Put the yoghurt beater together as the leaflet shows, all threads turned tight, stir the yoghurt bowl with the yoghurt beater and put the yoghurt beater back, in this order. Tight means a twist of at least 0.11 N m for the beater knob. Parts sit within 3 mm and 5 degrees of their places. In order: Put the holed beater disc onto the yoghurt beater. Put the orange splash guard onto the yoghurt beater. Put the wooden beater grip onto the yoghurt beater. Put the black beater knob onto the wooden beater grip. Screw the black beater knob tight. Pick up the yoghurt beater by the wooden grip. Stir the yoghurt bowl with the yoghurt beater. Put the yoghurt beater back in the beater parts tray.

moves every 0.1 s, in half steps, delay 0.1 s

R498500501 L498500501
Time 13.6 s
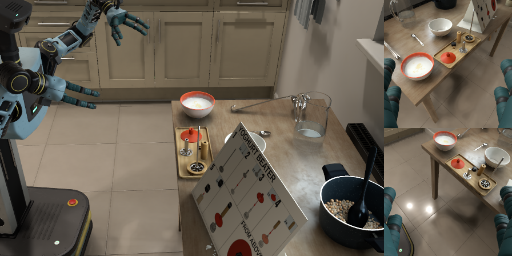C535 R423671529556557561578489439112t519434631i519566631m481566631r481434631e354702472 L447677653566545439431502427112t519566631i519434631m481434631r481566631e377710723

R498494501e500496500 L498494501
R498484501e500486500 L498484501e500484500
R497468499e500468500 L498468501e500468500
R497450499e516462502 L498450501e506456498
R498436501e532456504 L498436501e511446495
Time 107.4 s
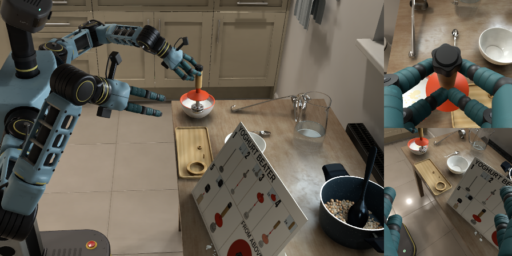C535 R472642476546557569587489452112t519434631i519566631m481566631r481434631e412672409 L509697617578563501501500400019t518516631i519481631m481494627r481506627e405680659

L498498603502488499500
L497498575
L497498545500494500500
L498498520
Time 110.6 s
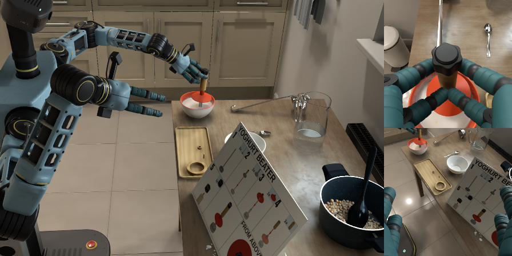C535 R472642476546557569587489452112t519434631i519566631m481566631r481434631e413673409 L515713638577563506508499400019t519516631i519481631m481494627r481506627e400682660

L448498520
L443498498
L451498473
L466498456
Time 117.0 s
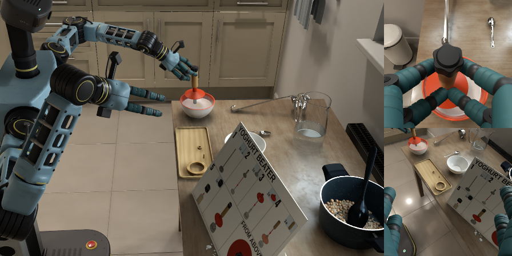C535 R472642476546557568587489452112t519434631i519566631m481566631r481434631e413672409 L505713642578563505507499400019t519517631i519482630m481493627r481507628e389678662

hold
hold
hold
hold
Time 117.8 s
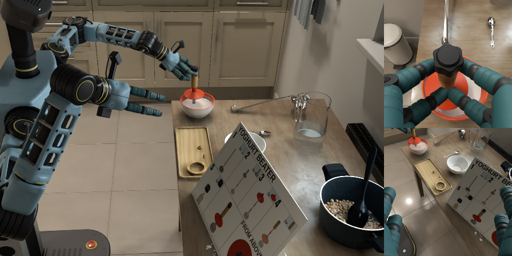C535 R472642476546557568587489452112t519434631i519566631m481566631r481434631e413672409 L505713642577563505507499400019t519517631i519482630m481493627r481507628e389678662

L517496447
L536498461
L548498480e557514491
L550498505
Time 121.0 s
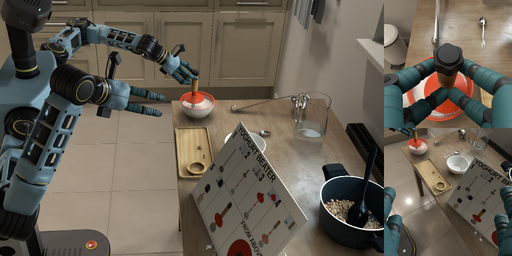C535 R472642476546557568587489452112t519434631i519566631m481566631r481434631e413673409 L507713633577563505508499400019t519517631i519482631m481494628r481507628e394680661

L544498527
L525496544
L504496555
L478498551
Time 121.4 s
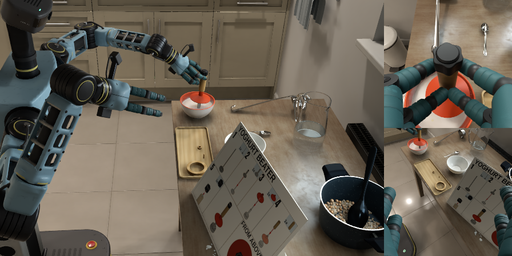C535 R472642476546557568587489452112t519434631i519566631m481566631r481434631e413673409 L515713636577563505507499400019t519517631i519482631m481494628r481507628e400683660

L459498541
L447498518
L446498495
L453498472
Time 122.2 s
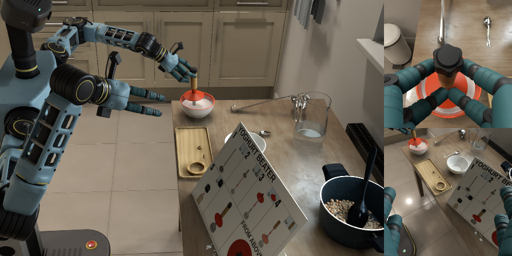C535 R472642476546557568587489452112t519434631i519566631m481566631r481434631e413673409 L504713637578563505508499400019t519517631i519482631m481494628r481507628e390679662

L550498479e559514490
L550498505
L544498527
L524496546
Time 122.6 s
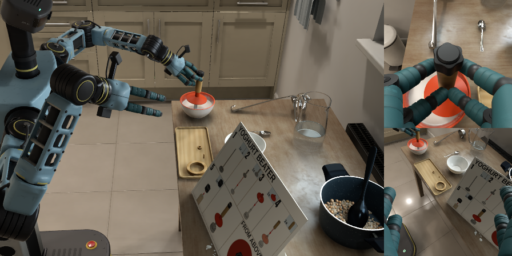C535 R472642476546557568587489452112t519434631i519566631m481566631r481434631e413673409 L512713633577563505507499400019t519517631i519482631m481494628r481507628e399681660

L504496555
L478496551
L460498539
L447498518
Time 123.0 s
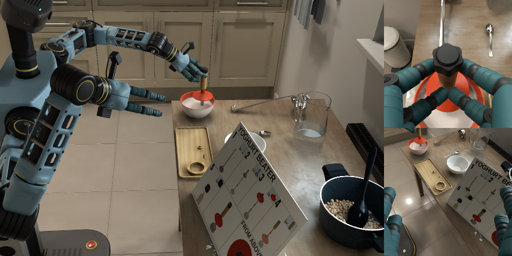C535 R472642476546557568587489452112t519434631i519566631m481566631r481434631e413673409 L514713641577563505507499400019t519517631i519482631m481494628r481507628e398681660

L444498496
L453498472
L470498454
L494498446
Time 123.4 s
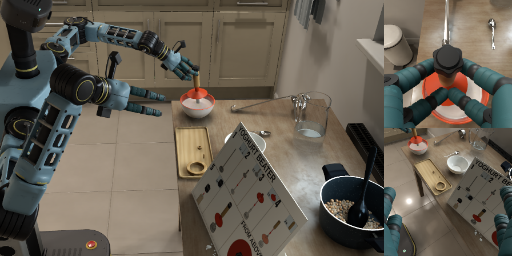C535 R472642476546557569587489452112t519434631i519566631m481566631r481434631e413673409 L506713642578563505508499400019t519517631i519482631m481494628r481507628e390678662

L515498448
L536498461
L548498480
L550498505
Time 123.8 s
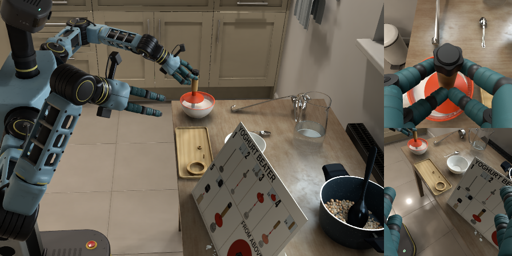C535 R472642476546557568587489452112t519434631i519566631m481566631r481434631e413673409 L507713633577563505508499400019t519517631i519482631m481494628r481507628e394680661

L543498525
L525498544
L504496555
L478496551
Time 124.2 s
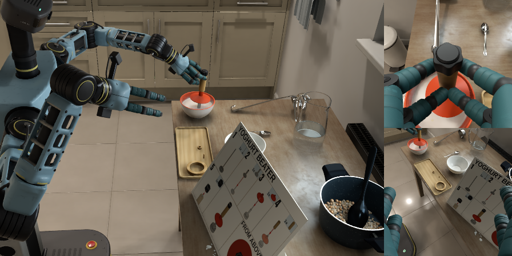C535 R472642476546557568587489452112t519434631i519566631m481566631r481434631e413673409 L515713636577563505507499400019t519517631i519482631m481494628r481507628e400682660

L459496541
L447498518
L445498498
L459498491
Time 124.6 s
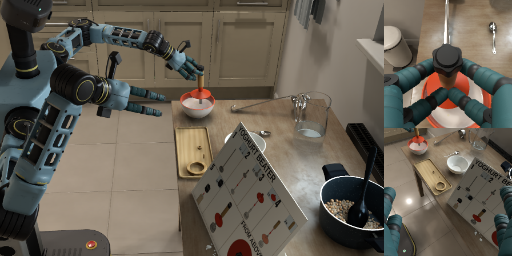C535 R472642476546557569587489452112t519434631i519566631m481566631r481434631e413673409 L510713643578563505507499400019t519517631i519482631m481494628r481507628e393680661

L479498492
hold
hold
hold
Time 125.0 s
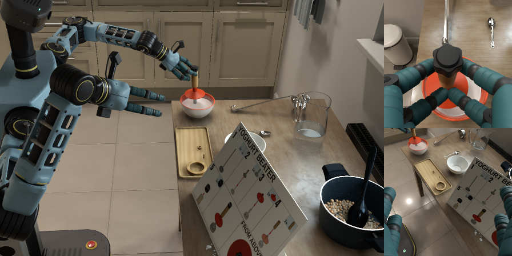C535 R472642476546557568587489452112t519434631i519566631m481566631r481434631e413673409 L505713642578563505507499400019t519517631i519482631m481494628r481507628e389678662

hold
hold
hold
hold
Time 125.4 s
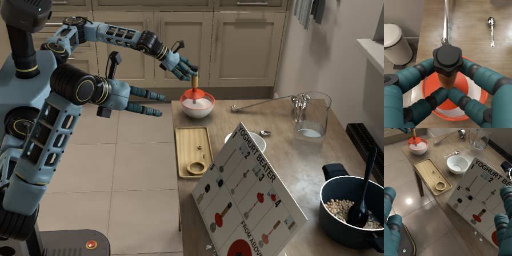C535 R472642476546557568587489452112t519434631i519566631m481566631r481434631e413673409 L505713642577563505507499400019t519517631i519482631m481494628r481507628e389678662

hold
L491498480
L488498462
L497498447
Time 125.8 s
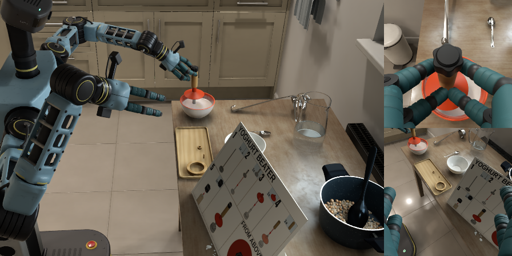C535 R472642476546557568587489452112t519434631i519566631m481566631r481434631e413673409 L505713641577563505507499400019t519517631i519482631m481494628r481507628e389678662

L515498448
L536498461
L548498480
L550498505
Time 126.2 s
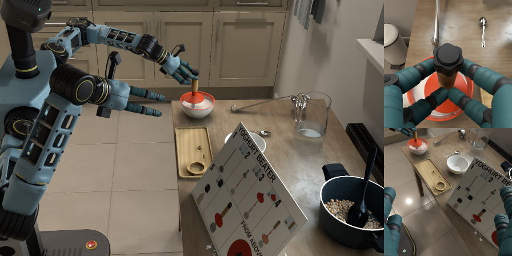C535 R472642476546557568587489452112t519434631i519566631m481566631r481434631e413673409 L507713633577563505508499400019t519517631i519482631m481494628r481507628e394680661

L544496527
L526496545
L504496555
L478498551
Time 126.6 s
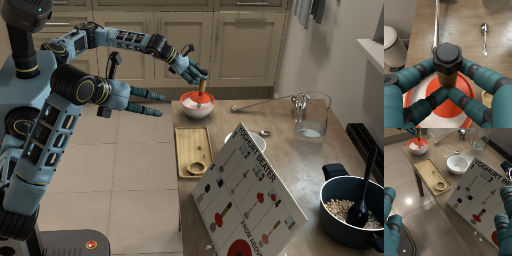C535 R472642476546557568587489452112t519434631i519566631m481566631r481434631e413673409 L515713636577563505507499400019t519517631i519482631m481494628r481507628e400683660

L458498540
L446498516
L444498496
L453498472
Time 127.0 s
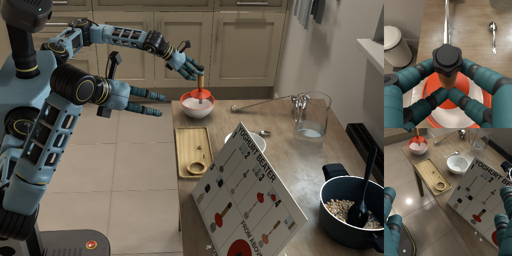C535 R472642476546557569587489452112t519434631i519566631m481566631r481434631e413673409 L510713643578563505507499400019t519516631i519482631m481494628r481507628e393680661

L470498454
L494498446
L516498445
L536498461
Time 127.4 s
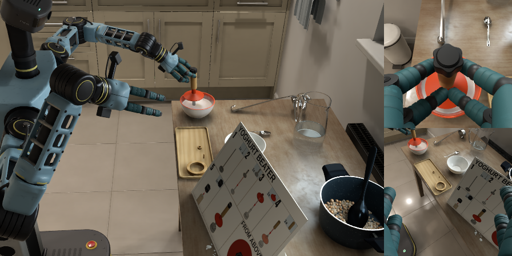C535 R472642476546557568587489452112t519434631i519566631m481566631r481434631e413673409 L504713637578563505508499400019t519516631i519482631m481494628r481507628e390679662

L548498480e557514491
Re497498499 L550498505
L544496527
L523496544
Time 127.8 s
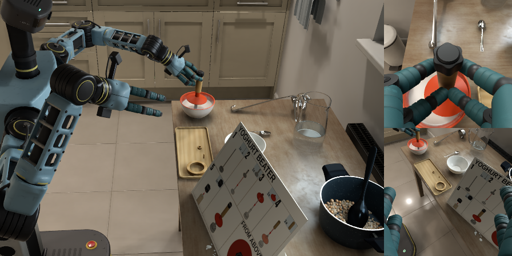C535 R472642476546557568587489452112t519434631i519566631m481566631r481434631e413673409 L512713633577563505508499400019t519516631i519482631m481494628r481507628e399681660

L504496555
L478498551
L461498541i499513495m500502499
L447498518
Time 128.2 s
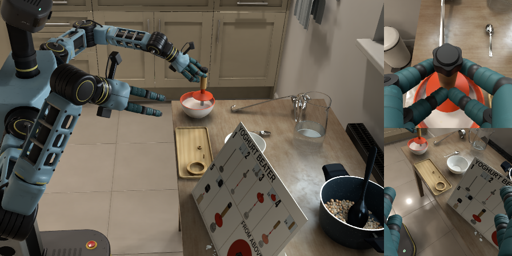C535 R472642476546557568587489452112t519434631i519566631m481566631r481434631e413672409 L514713641577563505507499400019t519516631i519482631m481494628r481507628e398681660

L444498496
L453498472
L470498454
L494498446
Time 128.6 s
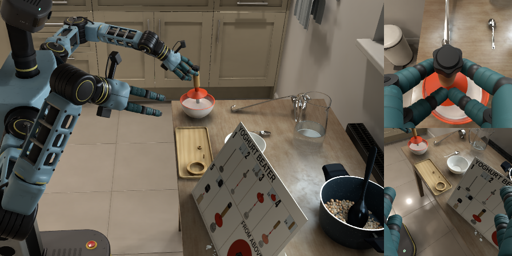C535 R472642476546557569587489452112t519434631i519566631m481566631r481434631e413672409 L506713642578563505508499400019t519516631i519482631m481493628r481507628e390678662

L514498446
L536498461
L548498480
L550498505
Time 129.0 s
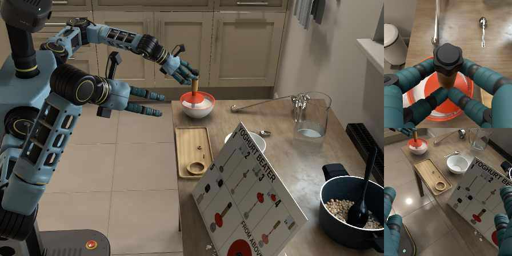C535 R472642476546557568587489452112t519434631i519566631m481566631r481434631e413672409 L507713633577563505508499400019t519516631i519482631m481493628r481507628e394680661

L544496527
L526496545
L504496555
L478498551
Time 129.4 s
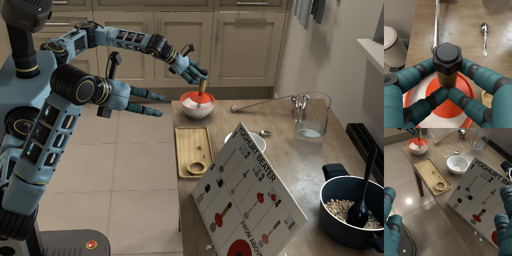C535 R472642476546557568587489452112t519434631i519566631m481566631r481434631e413672409 L515713636577563505507499400019t519516631i519482631m481493628r481507628e400682660

L458498540
L446498516
L445498498
L459498491
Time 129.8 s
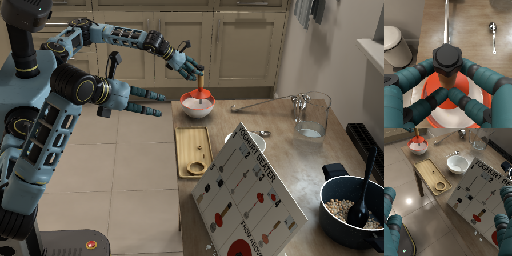C535 R472642476546557569587489452112t519434631i519566631m481566631r481434631e413672409 L510713643578563505507499400019t519516631i519482631m481493628r481507628e393680661

hold
hold
hold
hold
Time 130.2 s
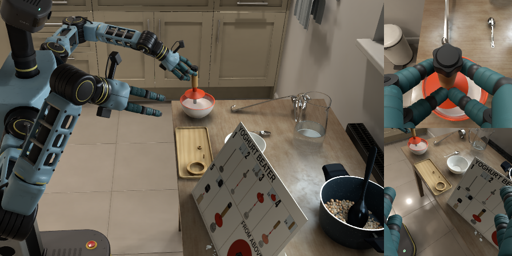C535 R472642476546557568587489452112t519434631i519566631m481566631r481434631e413672409 L505713642578563505507499400019t519516631i519482631m481493628r481507628e389678662

L497498499
hold
hold
hold
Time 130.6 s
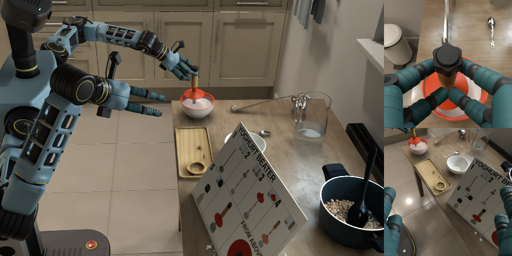C535 R472642476546557568587489452112t519434631i519566631m481566631r481434631e413672409 L505713642577563505507499400019t519516631i519482631m481493628r481507628e389678662

hold
L497498497
L491498480
L488498462
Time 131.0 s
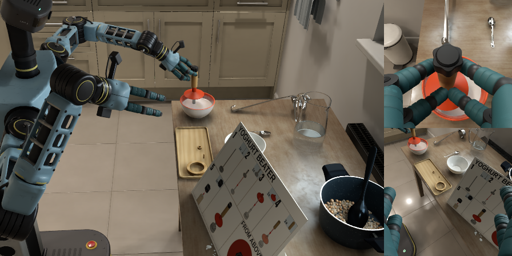C535 R472642476546557568587489452112t519434631i519566631m481566631r481434631e413672409 L505713642577563505507499400019t519516631i519482631m481493628r481507628e389678662

L500496448
L515498448
L536498461
L548498480
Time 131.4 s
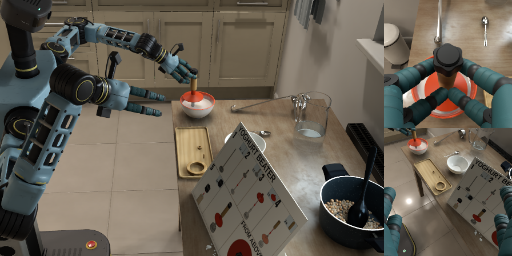C535 R472642476546557568587489452112t519434631i519566631m481566631r481434631e413672409 L505713635577563505508499400019t519516631i519482631m481493628r481507628e392679662

L550498505
L544496527
L526496545
L504496555
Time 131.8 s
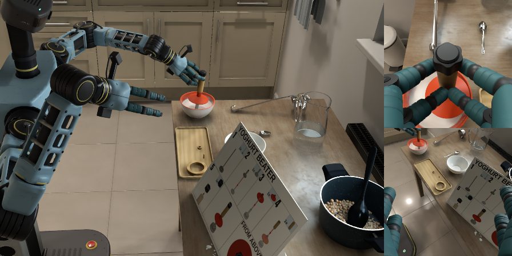C535 R472642476546557568587489452112t519434631i519566631m481566631r481434631e413672409 L514713634577563505507499400019t519516631i519482631m481493628r481507628e400682660

L478498551
L459498541
L447498518
L446498495
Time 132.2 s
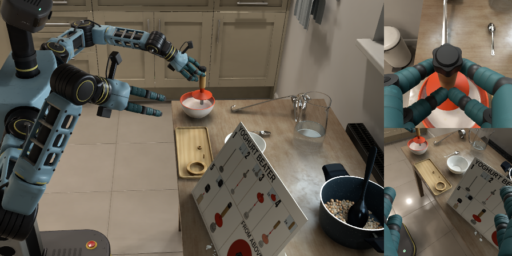C535 R472642476546557569587489452112t519434631i519566631m481566631r481434631e413672409 L512713643577563505507499400019t519516631i519482631m481493628r481507628e396681661

L453498470
L469498452
L493498447
L515498448
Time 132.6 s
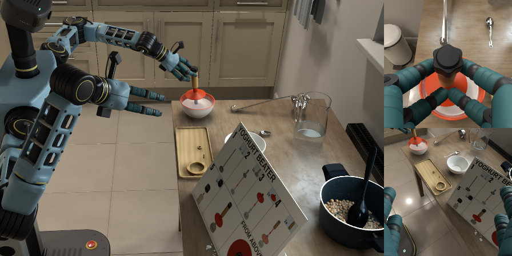C535 R472642476546557568587489452112t519434631i519566631m481566631r481434631e413672409 L504713640578563505508499400019t519516631i519482631m481493628r481507628e389678662

L536498461
L550498479
L550498505
L544498527
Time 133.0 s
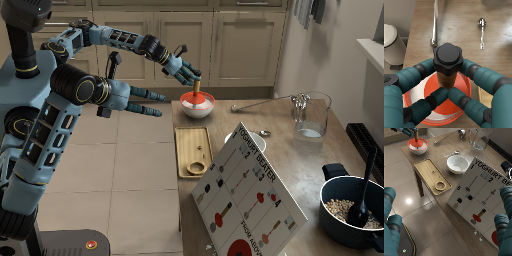C535 R472642476546557568587489452112t519434631i519566631m481566631r481434631e413672409 L509713633577563505507499400019t519516631i519482631m481493628r481507628e397681661

L524496546
L504496555
L478496551
L460498539
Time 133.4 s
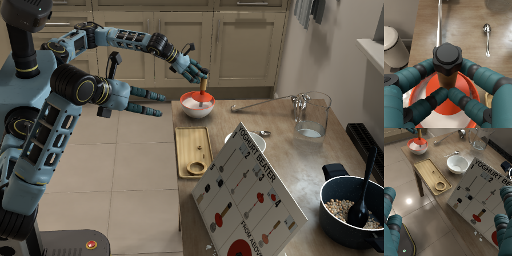C535 R472642476546557568587489452112t519434631i519566631m481566631r481434631e413672409 L515713639577563505507499400019t519516631i519482631m481493628r481507628e400682660

L446498516
L445498498
L459498491
hold
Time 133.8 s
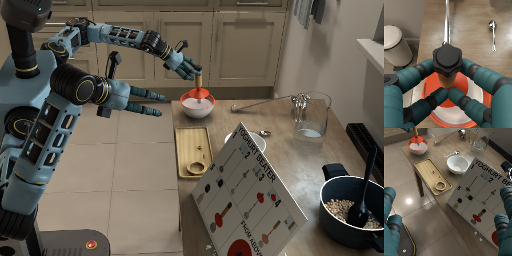C535 R472642476546557569587489452112t519434631i519566631m481566631r481434631e413672409 L508713643578563505507499400019t519516631i519482631m481493628r481507628e391679662

hold
hold
hold
hold
